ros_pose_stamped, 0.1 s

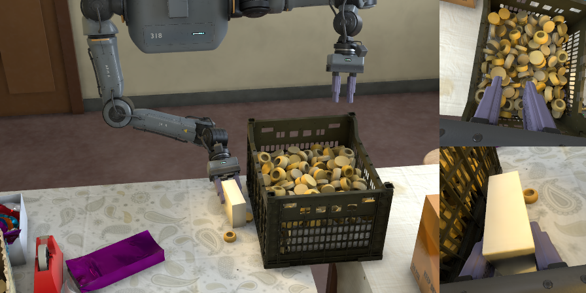R 452 125 51, 87 16 -47, 17 -99 -2, 46. L 447 442 375, 46 -10 -88, -3 -99 10, 30. Camera 1982 -47 1284, -82 7 -56, 10 100 -1
right_pose: {position: {x: 0.4525, y: 0.1251, z: 0.0514}, orientation: {x: -0.855, y: -0.067, z: -0.511, w: 0.052}}
right_gripper: {position: 0.0458}
left_pose: {position: {x: 0.4467, y: 0.4424, z: 0.3746}, orientation: {x: 0.971, y: 0.000, z: 0.235, w: 0.053}}
left_gripper: {position: 0.0304}

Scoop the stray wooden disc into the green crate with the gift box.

right_pose: {position: {x: 0.4552, y: 0.1264, z: 0.0505}, orientation: {x: -0.857, y: -0.080, z: -0.507, w: 0.057}}
right_gripper: {position: 0.0360}
left_pose: {position: {x: 0.4466, y: 0.4427, z: 0.3747}, orientation: {x: 0.971, y: 0.000, z: 0.235, w: 0.053}}
